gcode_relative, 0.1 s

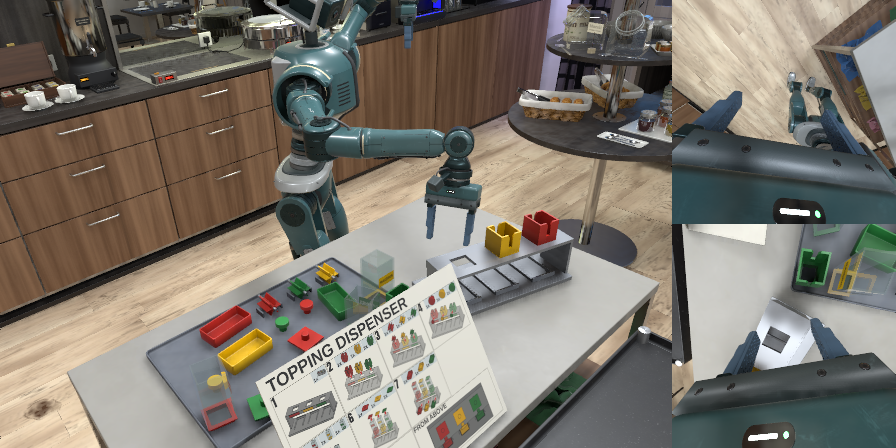R 448 -599 196, -6 -23 -97, -96 27 0, 71. L 300 291 430, 0 0 -100, 0 -100 0, 110. Base. Camera 425 -1632 831, -19 84 -50, 98 18 -6

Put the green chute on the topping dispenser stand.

T1 G91 G1 X-19.6 Y-13.5 Z-9.0 A1.4 B-0.5 C-4.4 S71.4
